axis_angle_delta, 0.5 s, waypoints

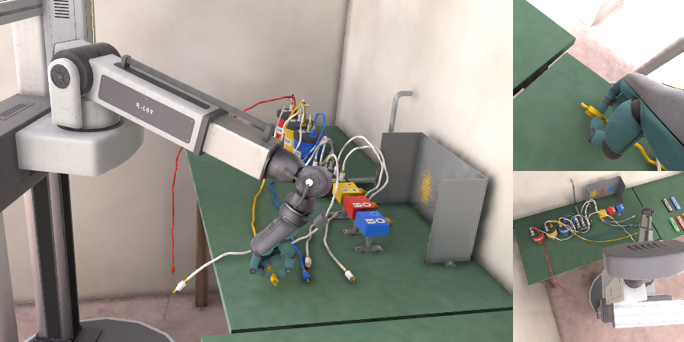R 543 -238 831, 16 -4 -99, -94 -32 -14, 0, tips 18 36 105, 19 57 103, 7 32 70, -8 29 64, -17 31 57. Base. Camera 611 -1306 1518, -10 92 -38, 99 13 5

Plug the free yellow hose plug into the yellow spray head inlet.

position: 1.2 3.6 9.3; rotation: 0.44 -0.85 -0.29 23.9; gripper: 0.1; thumb: 0.1 1.7 -1.2; index: 0.3 -1.5 -0.9; middle: 0.0 0.0 0.1; ring: -0.1 0.0 -0.1; little: 0.1 0.0 0.1
base: 0.0 0.0 0.0
